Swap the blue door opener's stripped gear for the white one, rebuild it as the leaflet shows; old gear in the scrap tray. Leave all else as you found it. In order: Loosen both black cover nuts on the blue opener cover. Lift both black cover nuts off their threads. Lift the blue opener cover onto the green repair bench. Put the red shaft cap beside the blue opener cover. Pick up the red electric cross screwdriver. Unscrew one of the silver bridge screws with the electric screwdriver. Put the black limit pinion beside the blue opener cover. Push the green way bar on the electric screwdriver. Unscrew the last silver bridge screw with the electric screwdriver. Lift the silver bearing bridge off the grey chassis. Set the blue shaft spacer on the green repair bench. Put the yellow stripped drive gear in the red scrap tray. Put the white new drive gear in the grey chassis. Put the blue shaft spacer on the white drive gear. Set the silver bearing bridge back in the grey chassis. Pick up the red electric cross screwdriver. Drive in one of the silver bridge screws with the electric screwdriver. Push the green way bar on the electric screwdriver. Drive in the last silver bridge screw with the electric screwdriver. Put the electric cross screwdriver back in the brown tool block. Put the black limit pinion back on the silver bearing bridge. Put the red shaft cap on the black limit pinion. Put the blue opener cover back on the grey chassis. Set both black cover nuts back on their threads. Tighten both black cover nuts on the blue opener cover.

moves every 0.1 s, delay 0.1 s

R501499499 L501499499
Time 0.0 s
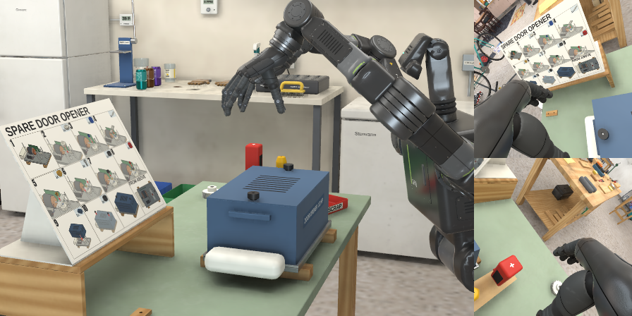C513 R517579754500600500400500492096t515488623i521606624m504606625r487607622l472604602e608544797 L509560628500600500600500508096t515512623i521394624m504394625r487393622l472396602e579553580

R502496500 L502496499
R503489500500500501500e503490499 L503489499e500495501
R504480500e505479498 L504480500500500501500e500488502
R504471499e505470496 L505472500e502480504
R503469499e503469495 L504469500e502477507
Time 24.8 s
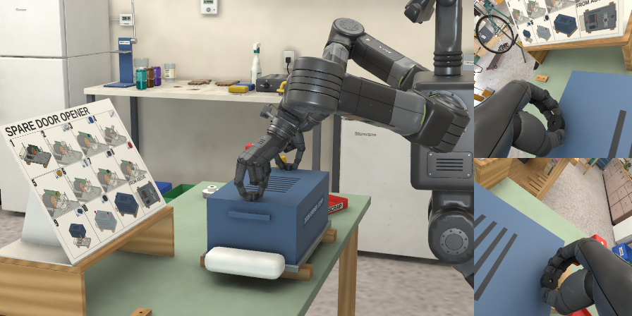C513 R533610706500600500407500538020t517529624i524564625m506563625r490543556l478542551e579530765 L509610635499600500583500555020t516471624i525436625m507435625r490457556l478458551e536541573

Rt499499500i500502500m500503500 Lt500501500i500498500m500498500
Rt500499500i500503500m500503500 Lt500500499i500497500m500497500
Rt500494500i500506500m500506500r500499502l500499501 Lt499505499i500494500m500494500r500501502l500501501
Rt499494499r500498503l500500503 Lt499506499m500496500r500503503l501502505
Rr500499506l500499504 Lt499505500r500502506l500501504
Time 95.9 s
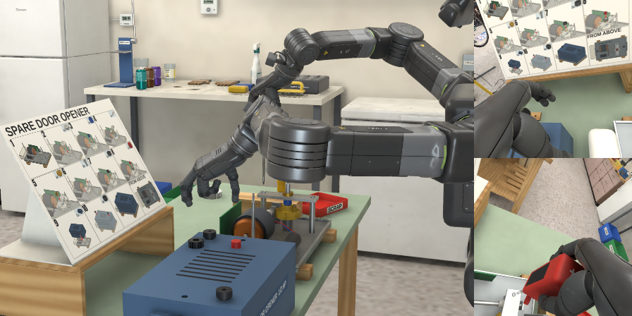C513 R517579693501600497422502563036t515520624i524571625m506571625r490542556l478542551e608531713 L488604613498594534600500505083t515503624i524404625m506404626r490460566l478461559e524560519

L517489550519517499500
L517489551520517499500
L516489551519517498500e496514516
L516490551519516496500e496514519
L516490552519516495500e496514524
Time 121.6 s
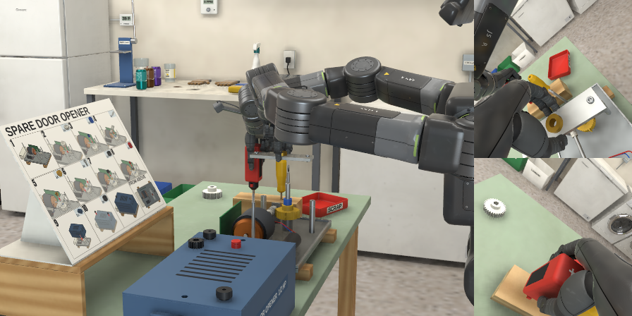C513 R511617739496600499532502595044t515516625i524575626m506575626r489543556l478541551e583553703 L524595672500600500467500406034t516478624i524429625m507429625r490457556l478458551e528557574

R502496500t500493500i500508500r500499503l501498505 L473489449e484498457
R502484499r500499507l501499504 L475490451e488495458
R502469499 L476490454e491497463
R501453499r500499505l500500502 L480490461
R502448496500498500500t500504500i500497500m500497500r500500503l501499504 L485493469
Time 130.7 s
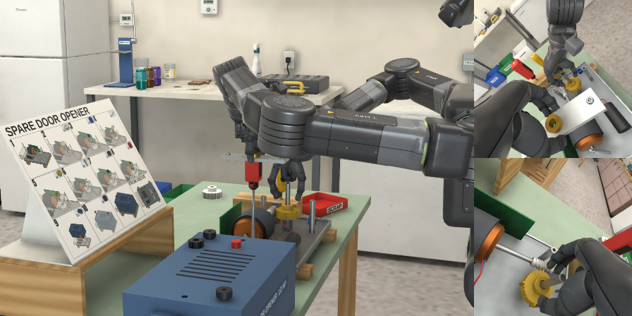C513 R532628686500600500413500549043t515518625i523575626m506575625r490540566l479539560e612556723 L509590645500600500467500406034t515478624i524429625m506429625r490457556l478458551e522556551

R501514499t500503500i500497500m500497500e496504499
R500507499t500509500i500491500m500491500
Rt500512500i500487500m500488500
Rt500512500i500487500m500488500
Rt500508500i500493500m500494500
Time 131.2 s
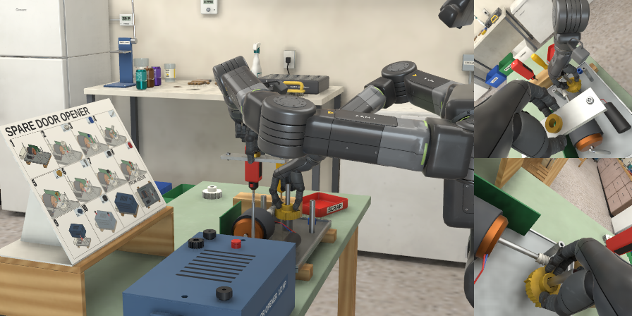C513 R532632686500600500413500549026t515525625i524566626m506566626r490540566l479539560e611557722 L510590645500600500467500406034t515478624i524429625m506429625r490457556l478458551e522556551

Rt500505499i500497499m500498499l500500499
Rt501513496i499495498m500495497r500500498l500501498
Rt502521492i498491496m500491495r500500497l501500497
Rt502523492i498490496m499490495l501501497
Rt502523493i498488497m499489496r500500497
R501499499i498488497r500500497l501500498
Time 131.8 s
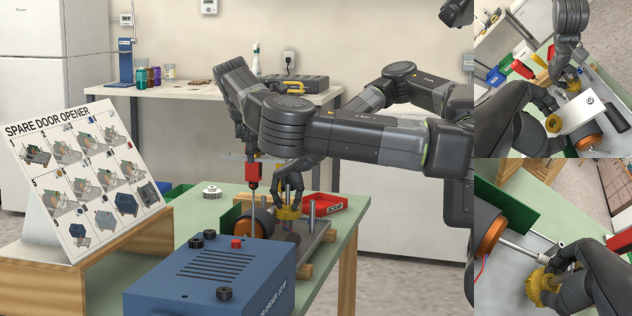C513 R531632686500600500413500549022t515527624i524563625m506564625r490540563l479539557e611557722 L510590645500600500467500406034t515478624i524429625m506429625r490457556l478458551e522556551

R501494499r500500497l500500498
R502487499r500500497l500500498
R501474499
R501465499r500501497l500501498
R501458498
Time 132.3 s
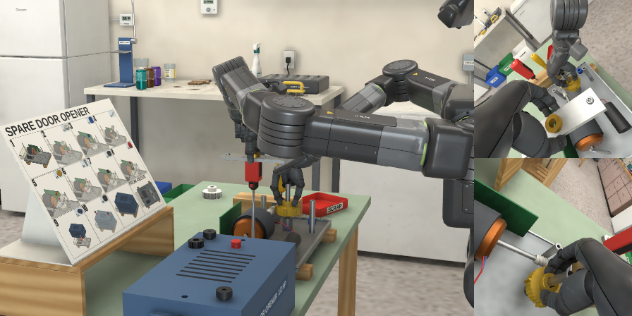C513 R532626686500600500413500549021t515527624i524563626m506564625r491540559l479540554e613553723 L509590645500600500467500406034t515478624i524429625m506429625r490457556l478458551e522556551

R501457499
R501454500r499501499l500501498e508479498
R502453504500501500500
R508454516500507500500
R515461531500514500500r500501499
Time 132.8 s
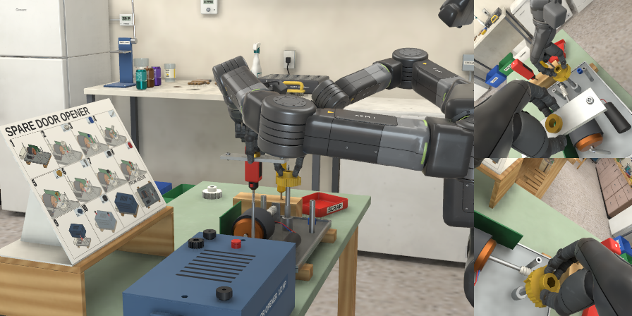C513 R532605688500600500414500550021t515527624i524563626m505564625r490541557l478541551e618545723 L509590645500600500467500406034t515478624i524429625m506429625r490457556l478458551e522556551

R520474544500520500500
R522487550500522500500
R523503552501523499500
R523514551501522499500
R521525548501521500500e520513505
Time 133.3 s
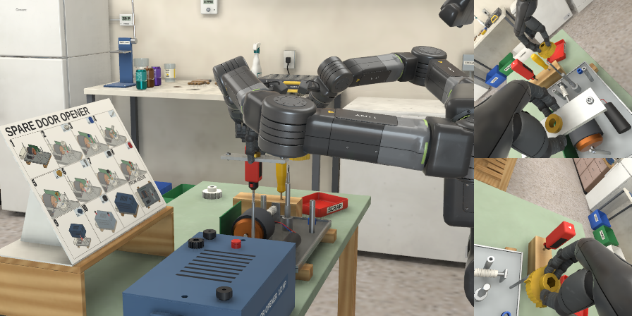C513 R542598710500600500435500576021t515527624i524563626m505564625r490542556l478541551e631548726 L510590645500600500467500406034t515478624i524429625m506429625r490457556l478458551e522556551

R520530545500520500500
R520533543501519500500
R520534543501519500500
R519535542501519500500
R519535542500519500500
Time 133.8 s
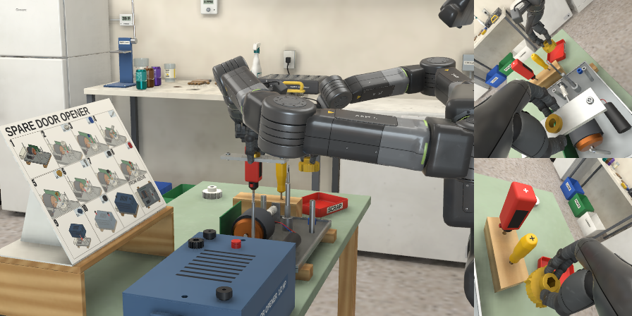C513 R551614733500600500463500593021t515527624i524563626m505564625r490542556l478541551e638555728 L510590645500600500467500406034t515478624i524429625m506429625r490457556l478458551e522556551

R519535542500519500500
R519534542500519500500
R519534542501518500500t501522493r500501500e497507500
R519532540501518500500
R516526533501515500500
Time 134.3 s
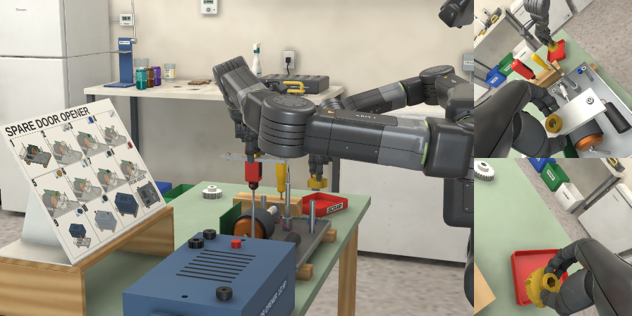C513 R560631754500600500494500600021t514527624i524563626m505564625r490543556l478541551e637560728 L510590645500600500467500406034t515478624i524429625m506429625r490457556l478458551e522556551

R512520525501511500500e495511500
R507510513501506500500
R503503505
hold
hold
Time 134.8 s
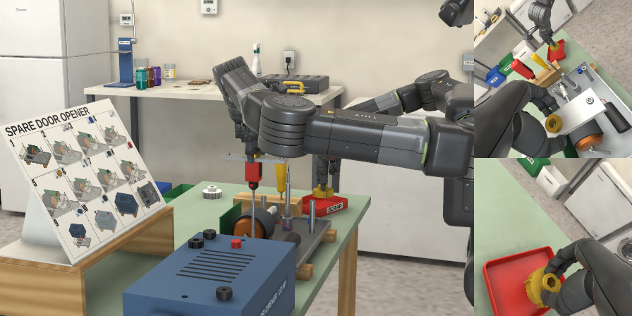C513 R563639763500600500508500600021t514527624i523563626m505564625r490543556l478541551e636563728 L510590645500600500467500406034t515478624i524429625m506429625r490457556l478458551e522556551

hold
hold
R501510501
R502520503
R502524503
R501518501
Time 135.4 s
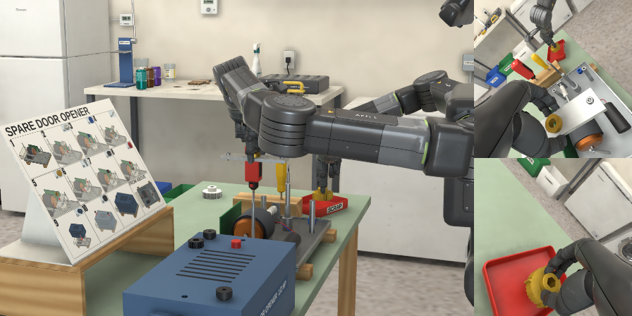C513 R564644764500600500507500600021t514527624i524563626m505564625r490543556l478541551e634565728 L510590645500600500467500406034t515478624i524429625m506429625r490457556l478458551e522556551

R501513499
R501510498t502517496i499490497m500492497
Rt500506499i500497499m500497499
Rt500499500i500501500m500501500
Rt500499500i499502500
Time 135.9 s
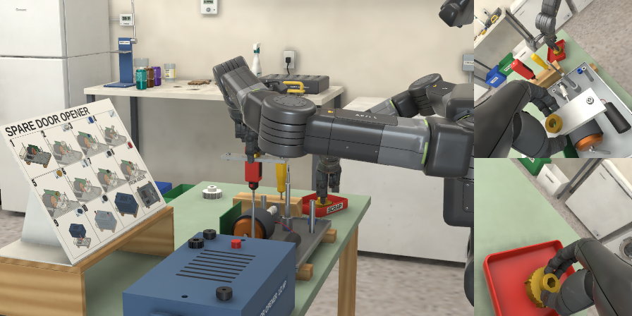C513 R564650764500600500507500600023t514526625i524564626m505565626r490543556l478541551e632566728 L510590645500600500467500406034t515478624i524429625m506429625r490457556l478458551e522556551

Rt500498500i499502500m500502500 Lt504466489i497519495m500518493
R501500499t500498500i500503500m500502500
R501498499t501495500i500508500m500506500r500499501l500499501
R501485499t501490500i500514500m500510500r500498504l501497503
R501469499t502489499i500513499m501508499r500499503l500498505
R500452499t501496500i500505500m501504500r500499507
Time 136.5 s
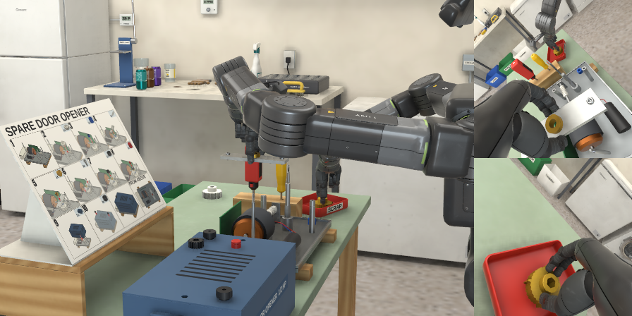C513 R564647764500600500507500600041t514519625i523575626m506574626r490541559l479539553e634565728 L509591645500600500467500406034t515478625i522429625m506430625r490457556l478458551e522556551

R499445498t500501500i500499500r500499505l500500502
R488447497500494500500r500499505l501500502
R474456497500486500500t500502500i500498500
R458473497500478500500r500500502l500500502e480490499
R446487497500472500500l500500502e471491498
